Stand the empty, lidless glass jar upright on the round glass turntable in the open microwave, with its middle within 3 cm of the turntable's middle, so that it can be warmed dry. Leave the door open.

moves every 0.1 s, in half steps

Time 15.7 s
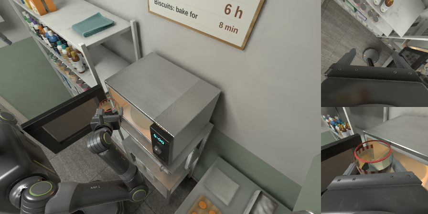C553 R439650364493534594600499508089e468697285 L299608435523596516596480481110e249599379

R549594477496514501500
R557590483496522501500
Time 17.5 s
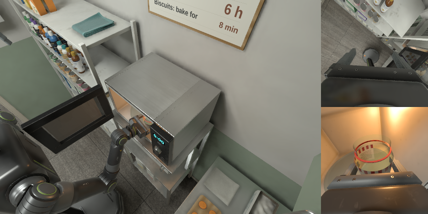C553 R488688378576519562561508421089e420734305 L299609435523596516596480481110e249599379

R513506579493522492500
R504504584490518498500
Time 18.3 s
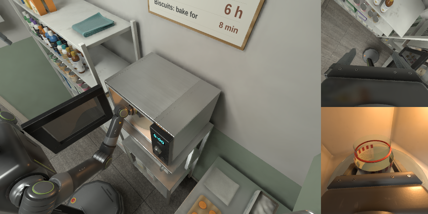C553 R489694404585530543545499411089e414720328 L299609435523596516596480481110e249599379

R499508496501500502500
hold
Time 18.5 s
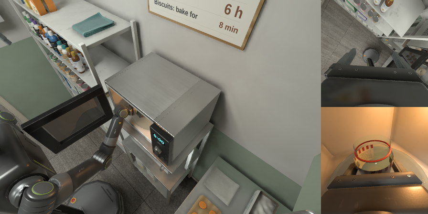C553 R489694404585530543546500411089e414720328 L299608434523596516596480481110e249599379

hold
hold
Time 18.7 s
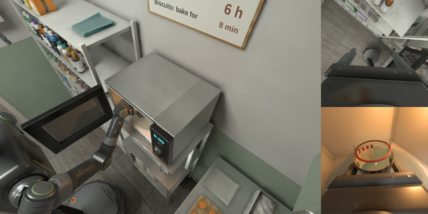C553 R489694404585530543545500411089e414720328 L299609435523596516596480481110e249599379

R502510499500500503521
hold
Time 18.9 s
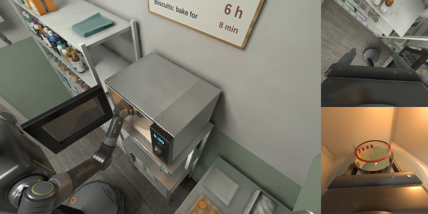C553 R489694404585530543545500411089e414720328 L299609435523596516596480481110e250599379

hold
hold
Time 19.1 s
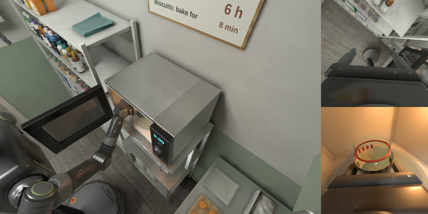C553 R489694404585530543545500411089e414720328 L299608435523596516596480481110e250599379

hold
hold
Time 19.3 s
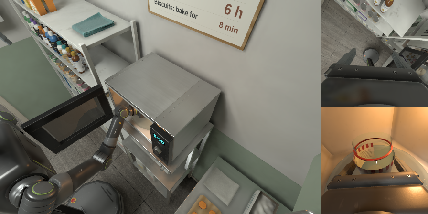C553 R490695405585531543545500411110e414720328 L299609435523596516596480481110e250599379

R496494493
R488490486504496499500
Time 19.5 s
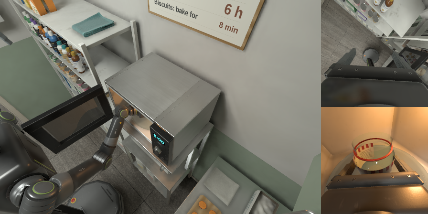C553 R489695404585531543545500411110e414720328 L299609435523596516596480481110e249599379

R480488480507492499500
R475490474511490501500
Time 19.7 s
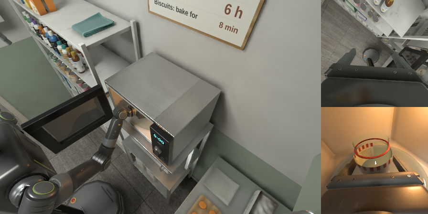C553 R487694403584529546548502412110e412722327 L299608435523596516596480481110e249599379

R472492471513486502500
R473494463512484505500
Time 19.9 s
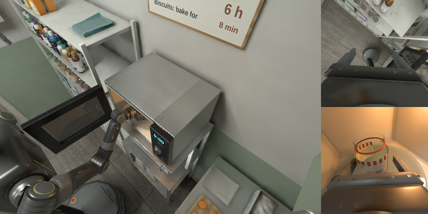C553 R484693400581528552552507415110e409725324 L299609435523596516596480481110e249599379

R475494450514486507500
R477492430515486508500
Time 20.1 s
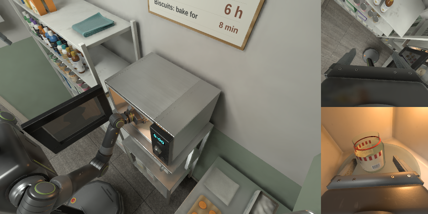C553 R481693395577527558557512419110e408729320 L299609435523596516596480481110e249599379

R476486417515484511500
R472478413512482511500
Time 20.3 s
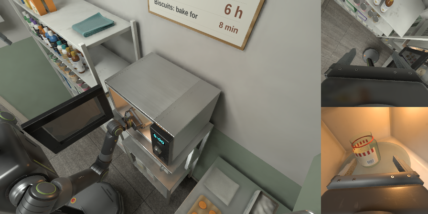C553 R478691386572526564561519423110e409733314 L299609435523596516596480481110e249599379

R469470415505480512500
R467460428494476508500
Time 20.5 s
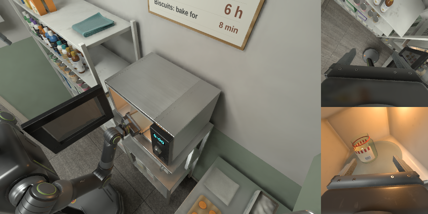C553 R476689379568527568564523427110e415735307 L299608435523596516596480481110e249599379

R467454444485476505500
R472458453479476500500
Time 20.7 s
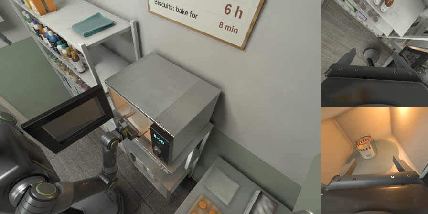C553 R471683371559532574572521434110e426732303 L299608434523596516596480481110e250599379

R478466459475478492500
R483476465477482488500
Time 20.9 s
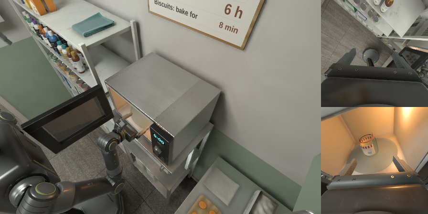C553 R468680367553537576578513439110e436728301 L299609435523596516596480481110e249599379

R488482471480484489500
R493488477485488492500
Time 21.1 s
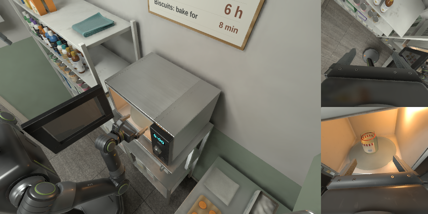C553 R467678364551541576582505443110e442724299 L299609435523596516596480481110e249599379

R497492484491492492500
hold
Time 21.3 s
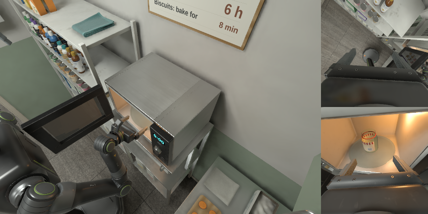C553 R466677363549542576583502445110e445722297 L299608435523596516596480481110e249599379

hold
R500500497
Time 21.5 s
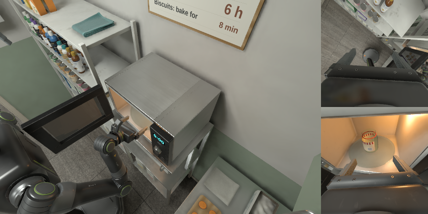C553 R466677362549542576584500446110e445722297 L299608435523596516596480481110e249599379

hold
hold
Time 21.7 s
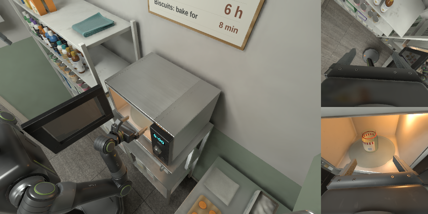C553 R466677362549542576584500446110e445722297 L299609435523596516596480481110e249599379

hold
R500498497
R502498499
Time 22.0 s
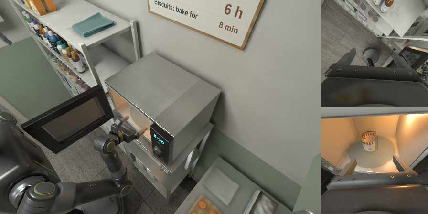C553 R466677363549542576584500446110e445722297 L299608435523596516596480481110e249599379

hold
R502500499
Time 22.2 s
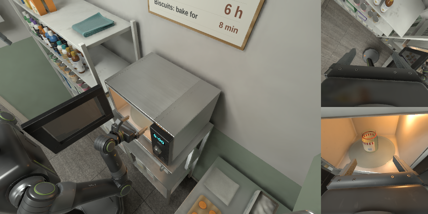C553 R466677363549542576584500446110e445722298 L299609435523596516596480481110e249599379

hold
hold
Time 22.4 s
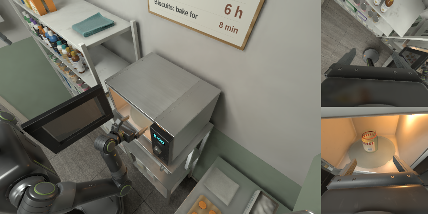C553 R466677363549542576584500446110e444722298 L299609435523596516596480481110e249599379

R499498496
hold
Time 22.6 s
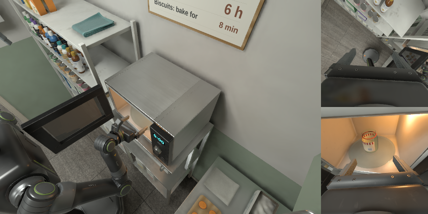C553 R466677363549542576584500446110e444722298 L299608435523596516596480481110e249599379

hold
hold
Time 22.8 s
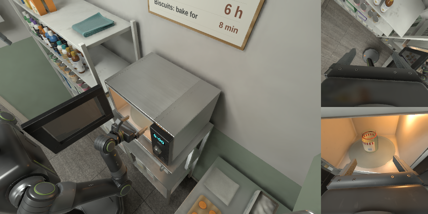C553 R466677363549542576584500446110e444722298 L299608435523596516596480481110e249599379

hold
hold
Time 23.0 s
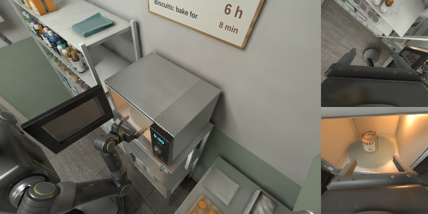C553 R466677363549542576584500446110e444722298 L299609435523596516596480481110e249599379

done
